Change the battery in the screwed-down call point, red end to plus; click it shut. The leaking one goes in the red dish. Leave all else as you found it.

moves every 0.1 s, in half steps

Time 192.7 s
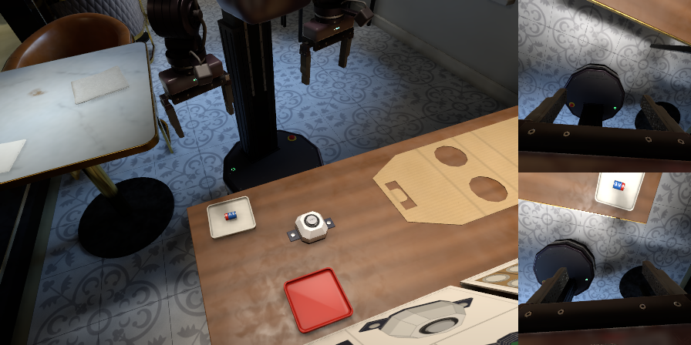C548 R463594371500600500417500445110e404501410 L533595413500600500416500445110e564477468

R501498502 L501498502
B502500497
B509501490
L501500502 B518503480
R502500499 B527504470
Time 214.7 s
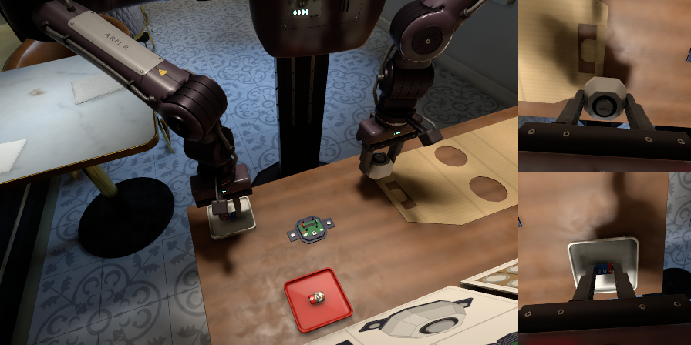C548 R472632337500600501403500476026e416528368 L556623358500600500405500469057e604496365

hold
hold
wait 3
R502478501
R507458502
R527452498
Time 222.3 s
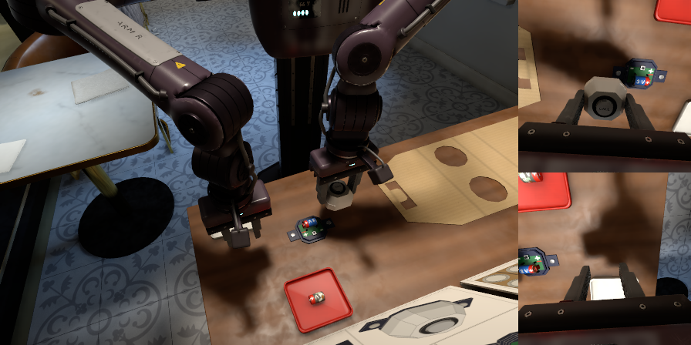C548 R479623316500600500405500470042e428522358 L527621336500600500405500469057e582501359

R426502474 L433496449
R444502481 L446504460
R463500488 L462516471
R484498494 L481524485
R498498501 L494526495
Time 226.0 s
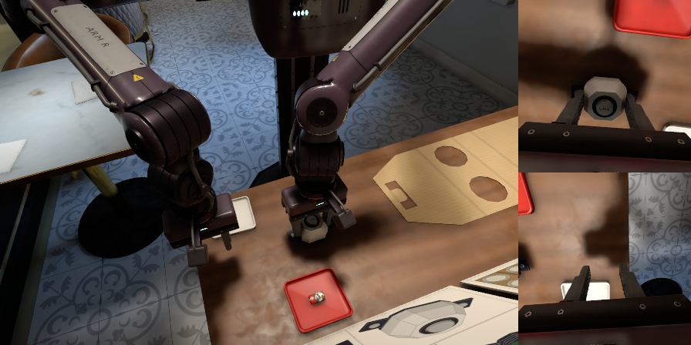C548 R468623311500600500405500470042e423523362 L516633327500600500405500469057e567514355

hold
hold
L501498502
hold
L501484502
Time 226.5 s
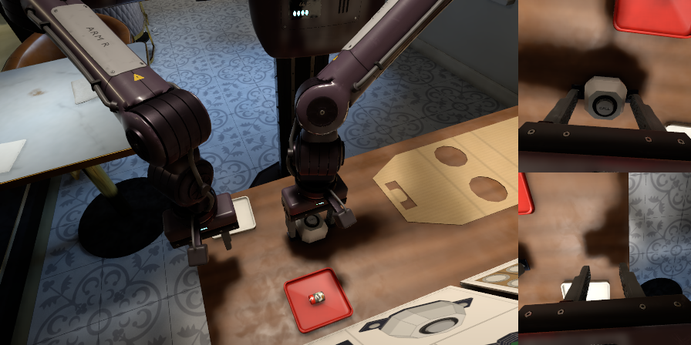C548 R468623311500600500405500470042e423523362 L516633327500600500405500469078e567514355

L501466502
L504446505
L509436508
L528446523
L552468541
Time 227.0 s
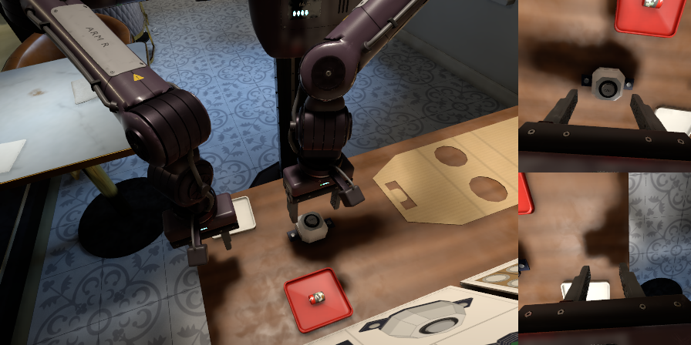C548 R467623312500600500405500470042e423523362 L518620329500600500405500469078e573504358

L565484550
L570494554
L568500553
L560500549
L547500538
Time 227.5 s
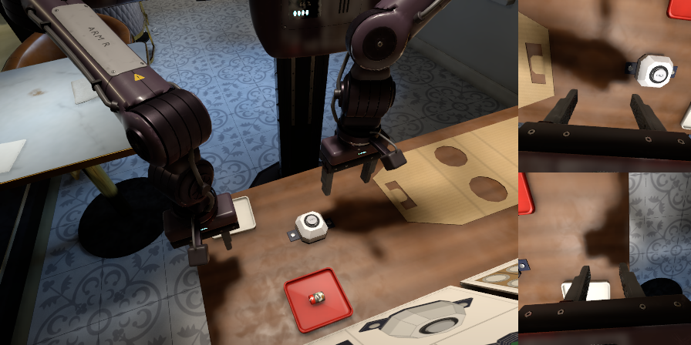C548 R468623312500600500405500470042e423523362 L536618343500600500405500469078e589497361

L533500526
L519498515
hold
hold
L501500502
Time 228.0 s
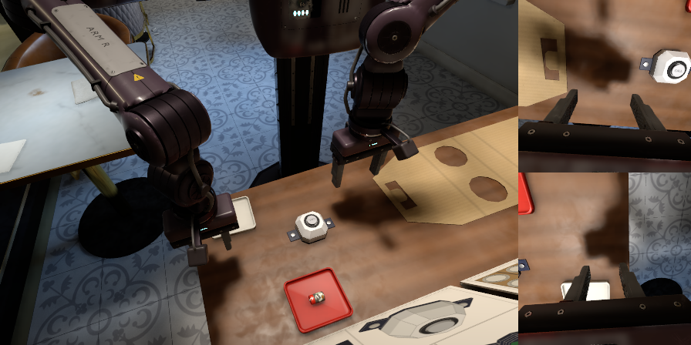C548 R468623311500600500405500470042e423523362 L540618346500600500405500469078e593496362

hold
hold
hold
hold
hold
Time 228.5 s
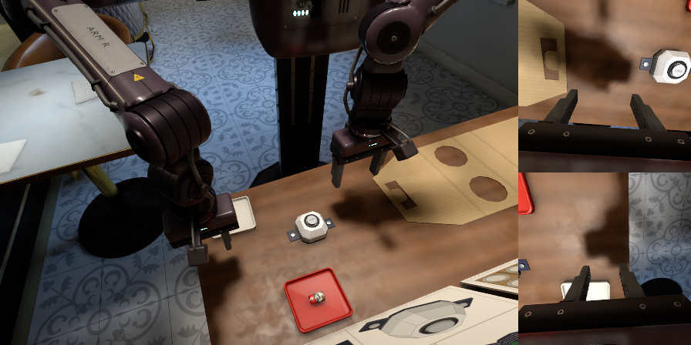C548 R468623312500600500405500470042e423523362 L540618346500600500405500469078e593496362

hold
hold
hold
hold
hold
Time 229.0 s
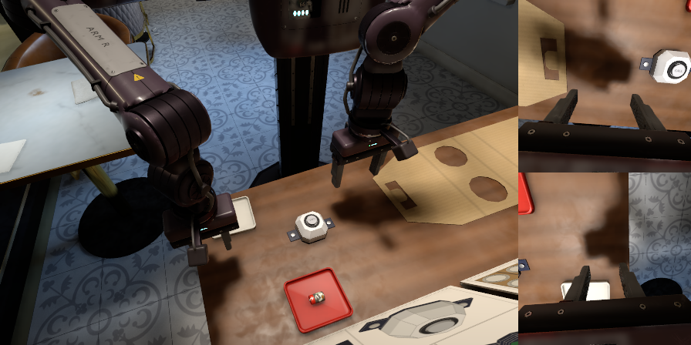C548 R468623312500600500405500470042e423523362 L540618346500600500405500469078e593496362

done
